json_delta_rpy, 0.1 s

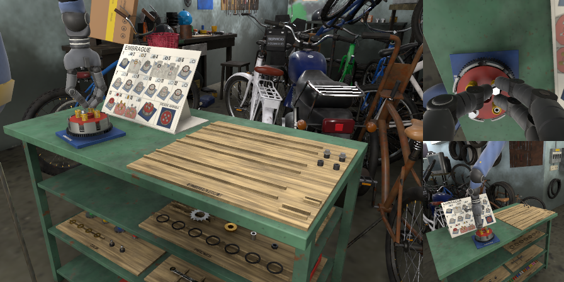R 771 163 111, 1 0 -100, 79 -62 1, 1, tips 0 -13 176, 15 11 178, -15 11 178. Base. Camera -171 -511 403, 90 24 -37, 25 -97 0

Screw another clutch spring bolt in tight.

{"arm": {"position": {"x": 1.1, "y": 0.0, "z": -0.2}, "rotation": {"roll": 0.2, "pitch": 0.1, "yaw": -9.8}, "grip": 0.00, "thumb": {"thumb_x": 0.0, "thumb_y": 1.2, "thumb_z": -0.2}}}
